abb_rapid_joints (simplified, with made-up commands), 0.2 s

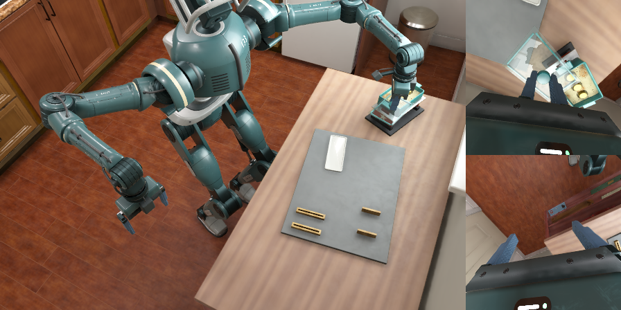R joints 44 115 -44 113 107 -86 5, 278 -509 229, 0 0 -100, 0 100 0, 110. L joints 95 52 -93 77 93 -91 56, 539 352 173, 0 -1 -100, -52 85 -1, 25. Torso joints 334. Base. Camera 895 -685 1221, -47 39 -79, 71 70 -8
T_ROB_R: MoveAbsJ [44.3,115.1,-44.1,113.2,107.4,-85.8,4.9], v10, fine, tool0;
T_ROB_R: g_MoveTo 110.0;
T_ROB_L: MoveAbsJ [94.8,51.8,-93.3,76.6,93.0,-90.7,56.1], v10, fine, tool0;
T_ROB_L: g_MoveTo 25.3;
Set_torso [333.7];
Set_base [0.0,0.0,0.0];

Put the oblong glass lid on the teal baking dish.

T_ROB_L: MoveAbsJ [94.8,56.7,-92.0,73.2,92.0,-91.9,44.7], v300, fine, tool0;
T_ROB_L: g_MoveTo 19.2;
Set_base [0.0,-0.2,0.0];
